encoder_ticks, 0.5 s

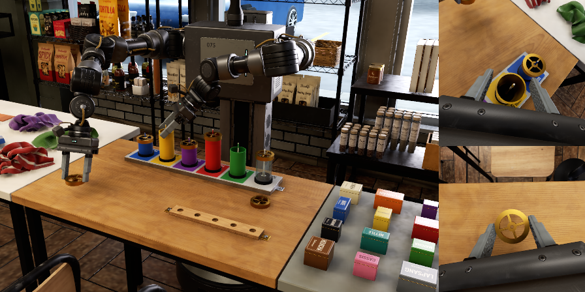R joints 96 19 -112 55 -57 4 123, 754 -246 58, 38 4 -93, 12 -99 0, 58. L joints 99 8 -104 120 -43 -32 133, 456 -104 123, 35 -61 -71, -87 -50 0, 66. Torso joints 657. Base. Camera 1736 603 669, -86 -34 -38, -37 93 1
3137,2263,775,2678,1397,2091,3452,58,3180,2138,870,3415,1554,1686,3558,66,657,0,0,2048

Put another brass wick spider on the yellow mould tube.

3226,2378,826,3001,1360,2090,3382,51,3254,2260,900,3446,1517,1830,3540,71,658,0,0,2048
